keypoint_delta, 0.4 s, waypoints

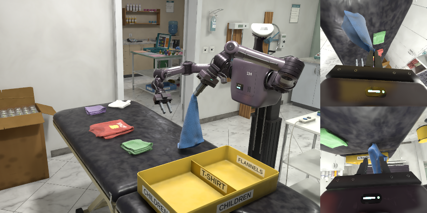R 54 581 1697, 31 61 -73, 91 3 41, 34. L 195 396 1452, -56 83 7, -73 -45 -52, 3. Base. Camera 1576, 0 31 95, 100 -2 0

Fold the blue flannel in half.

R482507490517477488516474491 L488444492488490493479489488 B500500500
